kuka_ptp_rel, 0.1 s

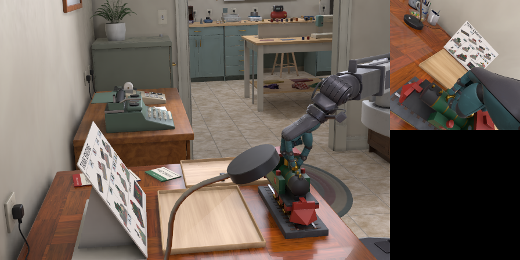R joints -42 93 171 -31 -71 52, 637 414 173, 1 -4 -100, 99 -12 1, 4, tips 15 37 121, 24 57 121, 6 56 122, -8 29 65, -17 30 58. Torso joints 586. Base. Camera 1218 1713 659, -21 -94 -26, -97 23 -3

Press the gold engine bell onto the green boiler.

PTP_REL {A1 0.01, A2 -0.18, A3 -0.1, A4 -0.02, A5 0.17, A6 0.10}
GRIP(0.0)
